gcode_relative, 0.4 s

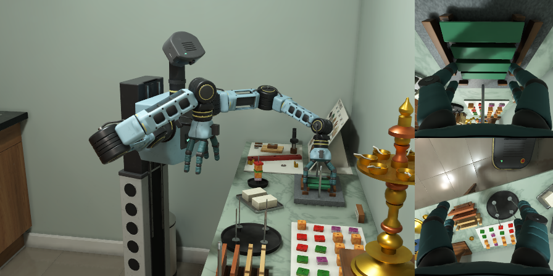R 319 -327 295, 0 0 -100, 0 100 0, 112, tips 19 -66 131, 19 66 131, -19 66 131, -19 -66 131. L 553 257 62, 9 -34 -94, 96 26 0, 83, tips 19 48 132, 19 -51 132, -19 -57 131, -19 57 131. Base. Camera 917 -1532 776, -42 86 -29, 90 43 0

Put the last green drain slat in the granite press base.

T2 G91 G1 X0.0 Y0.0 Z0.0 A0.0 B0.0 C0.0 S99.0
T2 M100 (thumb) 0.1 23.4 -0.7
T2 M100 (index) 0.0 -24.9 0.0
